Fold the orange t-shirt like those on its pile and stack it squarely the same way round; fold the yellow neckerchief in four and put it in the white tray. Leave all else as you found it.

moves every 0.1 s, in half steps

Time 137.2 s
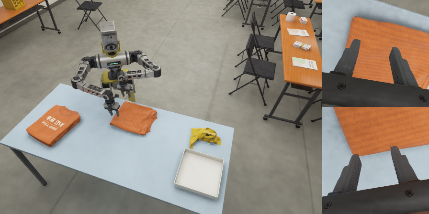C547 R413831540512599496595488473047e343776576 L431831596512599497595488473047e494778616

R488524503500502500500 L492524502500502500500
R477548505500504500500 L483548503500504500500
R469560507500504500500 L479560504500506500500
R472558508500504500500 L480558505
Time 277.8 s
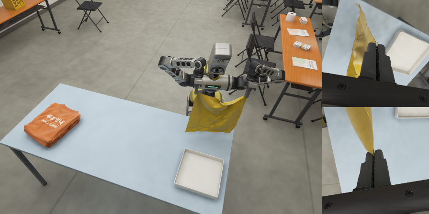C547 R563750518499598483491483402001e511725568 L645750510498599483490483402002e703733543

hold
hold
hold
hold
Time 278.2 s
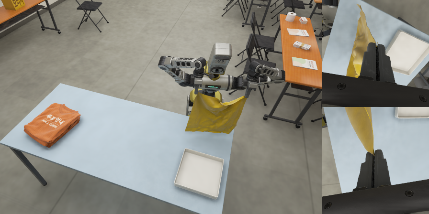C547 R563750518499598483491483402001e511725568 L645750510498599483490483402002e703733543

hold
hold
hold
hold
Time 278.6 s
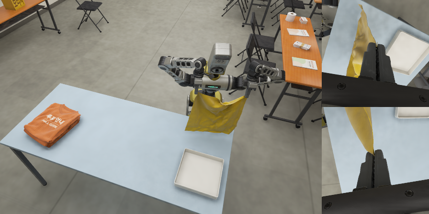C547 R563750518499598483491483402001e511725568 L645750510498599483490483402002e703733543

hold
hold
hold
hold
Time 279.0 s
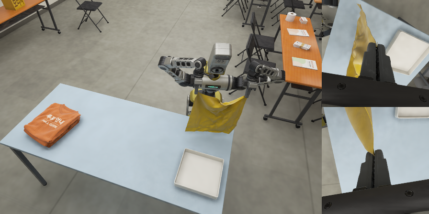C547 R563750518499598483491483402001e511725568 L645750510498599483490483402002e703733543

hold
hold
B497500496
B491500483
B482501465
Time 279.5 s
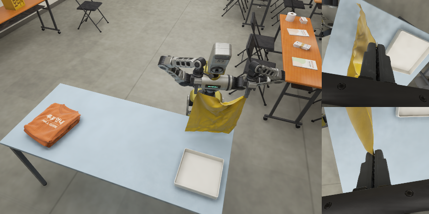C547 R562750520498599483489483402001e511725572 L644750510498599483488483402002e702733543

L498498504 B474501450
R499500505498502501500 B470501443
B471501444
R500500500 B476501453
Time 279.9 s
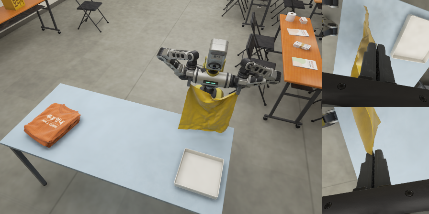C547 R551750541495598483473482405001e509724599 L631750518495599484473483405002e694733541

B484501470
hold
R501500495 L502502496
L502502496500500500500
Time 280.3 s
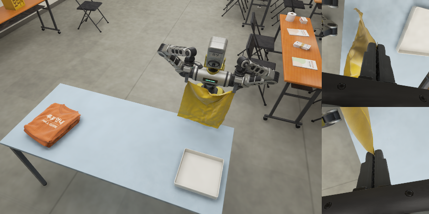C547 R549750548494598483468482407001e510724609 L627750521494599484468483407002e692733540

L500500500
hold
hold
hold
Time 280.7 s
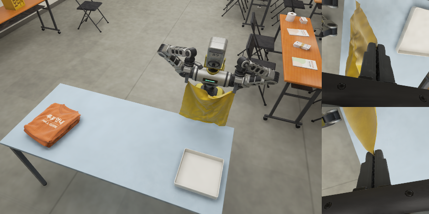C547 R549750548494598483468482407001e510724608 L627750521494599484468483407002e692733540

hold
R500502504 L505502501
R498506508 L511506503e515500510
R498508508 L514508501e518498515
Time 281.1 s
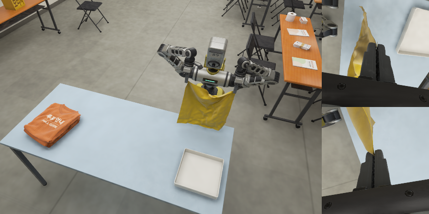C547 R549751548494598483468482407001e510725609 L628751521494599484468483407002e693733541

R497508511 L514508503e517500513
R499506510 L513508502
R498506508502500499500 L513506502
R499504505
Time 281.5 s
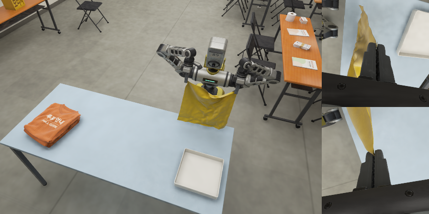C547 R549752550494598483468482407001e508726610 L631752522494599484468483407002e696734543

hold
L500500500
hold
hold
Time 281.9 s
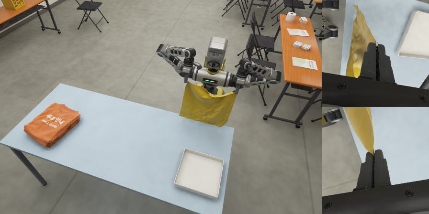C547 R548753551495599484468483407001e508726610 L632752522494599484468483407002e696734543

hold
hold
R499500498 L499502498
hold
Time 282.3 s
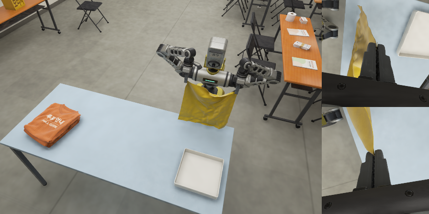C547 R548752551494599484468483407001e508726610 L632753522494599484468483407002e696734543

hold
hold
hold
hold
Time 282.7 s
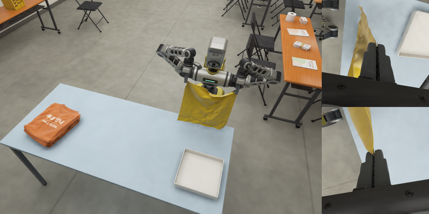C547 R548752550494599484468483407001e508726610 L632753522494599484468483407002e696734543

hold
hold
hold
hold
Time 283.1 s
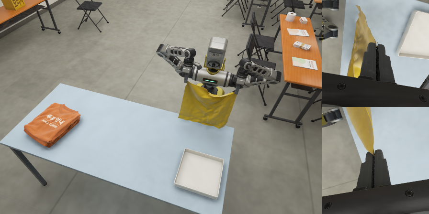C547 R548753550494599484468483407001e508726610 L632753522494599484468483407002e696734543

hold
hold
hold
hold
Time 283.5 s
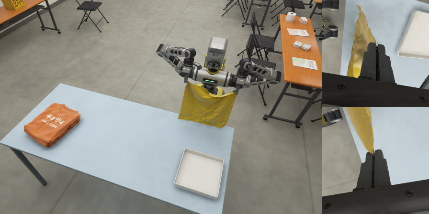C547 R548753550494599484468483407001e508726610 L632753522494599484468483407002e696734543

hold
hold
hold
hold
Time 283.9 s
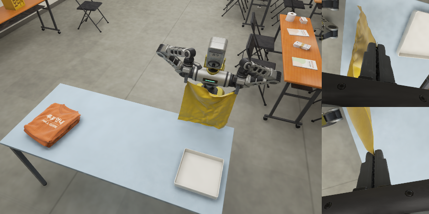C547 R548753550494599484468483407001e508726610 L632753522494599484468483407002e696734543

hold
hold
hold
hold
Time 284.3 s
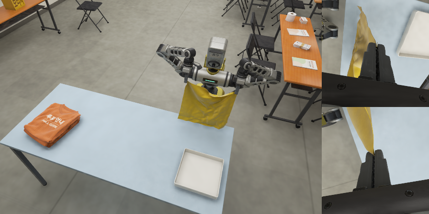C547 R548753550494599484468483407001e508726610 L632753522494599484468483407002e696734543

R497504502 L505506501
R494508506 L510514501
R491510508 L512518500
R492510510 L512518500
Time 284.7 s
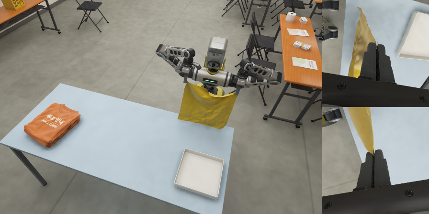C547 R547754551494599484468483407001e507727611 L633755522494598484468483407002e698736542

R491510508 L513518502
R491510505 L512518500
R492516495498500501500 L504520491498502501500
R492522484 L497522483
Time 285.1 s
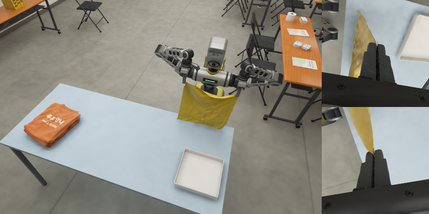C547 R545756552494598483468482407001e505728612 L635759521494598483468482407002e701738542

R491524477498500501500 L492524479498500501500
R491524477497500502500 L492524479496500500500
R491524477 L492524479e502504496
R491524477496500500500 L494524478497500502500
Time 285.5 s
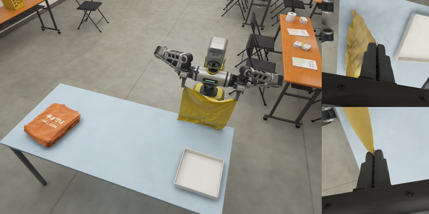C547 R544762547493598482468480407001e503730610 L634764517494598481468480407002e701740540

R490530468 L491528470497500502500
R487536463497500502500 L488534465497500502500
R485538460e500508484 L486538462
R486536462496500500500 L486538462496500500500
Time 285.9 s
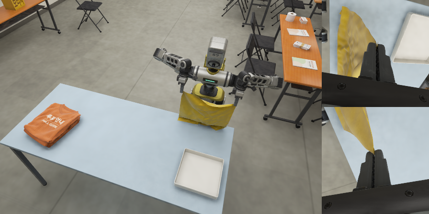C547 R541769540492598479468478408001e502732607 L631771510493598480468478408002e701743538

R488536461 L486536462
R486538462496500500500 L486536462497500502500
R485538460 L485538460497500502500e493508488
R486538462497500502500 L486538462497500502500
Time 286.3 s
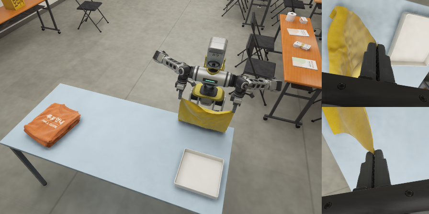C547 R538777531492597477469476408001e501735603 L628780501492597477468476408002e699745535

R486536462 L486536462497500502500
R485538460497500502500 L486536462497500502500
R485538460 L486538462496500500500
R486538462496500500500 L487538463496500500500
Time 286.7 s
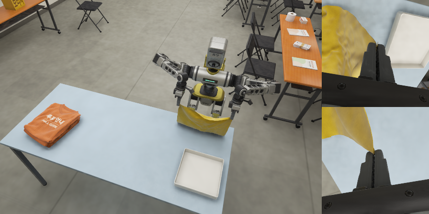C547 R535785523491596475469474409001e501738597 L625788493491596475468474409002e697748531

R486534462496500500500e502510480 L486534462497500502500
R486532462496500500500e505508481 L486532462497500502500
R486532462496500500500 L487534463496500500500
R486534462497500502500 L487534463494500501500
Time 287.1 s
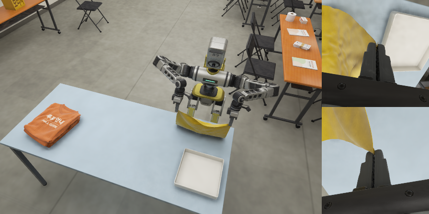C547 R532793515491596472469471409001e502740593 L623795485491596473469471409002e694751528

R486534462495502503500 L487532463495500503500e487506489
R488534461 L487532463497500502500
R486532462496500500500 L486532462496500500500
R486534462494500501500 L486534462496500500500
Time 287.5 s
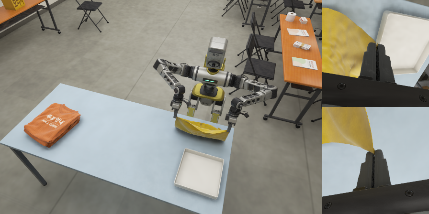C547 R529800506490595470469468410001e503743587 L620802477490595470469468410002e690753525

R486534462 L486532462495500503500
R486532462497500502500 L487532463495500503500
R486532462496500500500 L487532463
R486532462494500501500 L487532463496500500500
